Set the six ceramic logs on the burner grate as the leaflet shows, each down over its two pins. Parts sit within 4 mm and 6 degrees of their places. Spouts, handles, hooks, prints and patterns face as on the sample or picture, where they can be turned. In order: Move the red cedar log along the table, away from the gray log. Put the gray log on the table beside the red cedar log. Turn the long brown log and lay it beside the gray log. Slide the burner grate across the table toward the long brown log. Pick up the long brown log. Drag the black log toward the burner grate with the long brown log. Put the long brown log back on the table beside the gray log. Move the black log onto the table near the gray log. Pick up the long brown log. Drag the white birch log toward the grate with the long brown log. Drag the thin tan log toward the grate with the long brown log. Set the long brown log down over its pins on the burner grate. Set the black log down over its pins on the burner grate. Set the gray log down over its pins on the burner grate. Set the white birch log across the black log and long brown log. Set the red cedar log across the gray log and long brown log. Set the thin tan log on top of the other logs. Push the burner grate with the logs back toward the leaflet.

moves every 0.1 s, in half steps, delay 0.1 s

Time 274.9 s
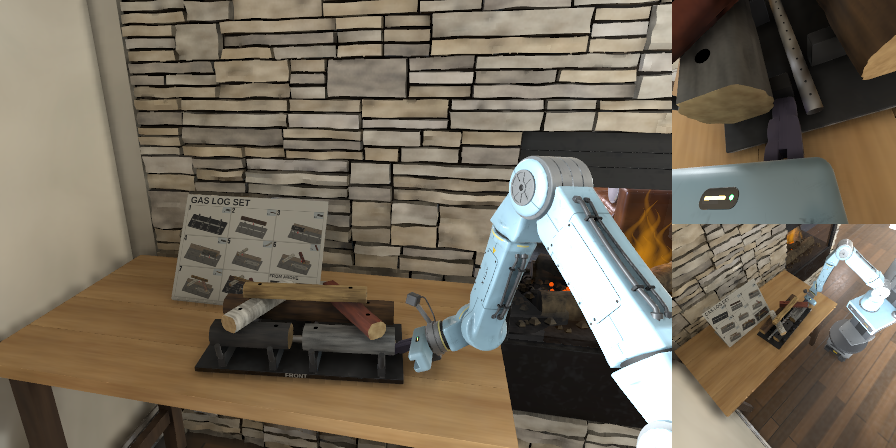C519 R524651460413544523526500597000e582552425

R433502536503496502500
R433502533503498502500
R430504529501500503500
R427504527501500503500
R425504522
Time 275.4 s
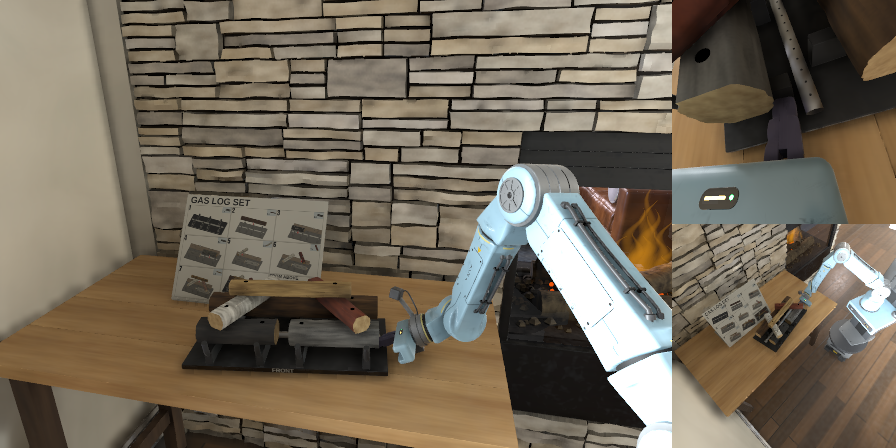C519 R516651467412543519521500598000e578556426

R423504514e463516500
R421504505502506501500
R420504498502508501500
R420504491501508503500
R421504485501508503500
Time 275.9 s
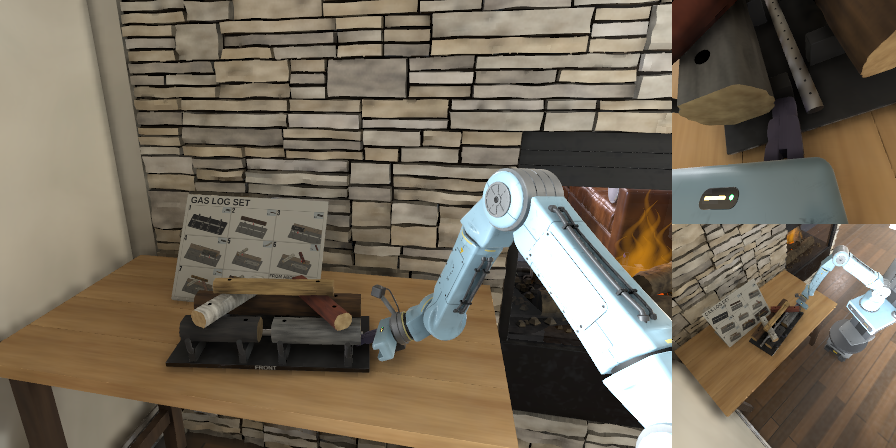C519 R506651469413544523525499597000e572557426

R420504482501508503500
R420504479502508501500
R419504477502508501500
R422504476501506503500
R423504477501506503500
